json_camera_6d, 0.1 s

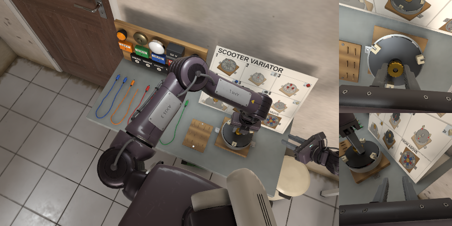R 491 111 1013, -43 -29 86, 82 -53 23, 29. L 303 75 1060, 1 41 91, 97 22 -12, 33. Base. Camera 1093, -1 -41 -91
{"right": {"position": [0.491, 0.111, 1.013], "rotation": [-0.387, -0.798, -0.462, 0.818, -0.529, 0.227], "gripper": 0.029}, "left": {"position": [0.303, 0.075, 1.060], "rotation": [0.252, -0.883, 0.397, 0.968, 0.224, -0.116], "gripper": 0.033}, "base": [0.000, 0.000, 0.000]}

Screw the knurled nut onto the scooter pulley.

{"right": {"position": [0.492, 0.111, 1.013], "rotation": [-0.388, -0.798, -0.461, 0.818, -0.529, 0.227], "gripper": 0.029}, "left": {"position": [0.305, 0.076, 1.061], "rotation": [0.651, -0.694, 0.307, 0.759, 0.589, -0.277], "gripper": 0.024}, "base": [0.000, 0.000, 0.000]}
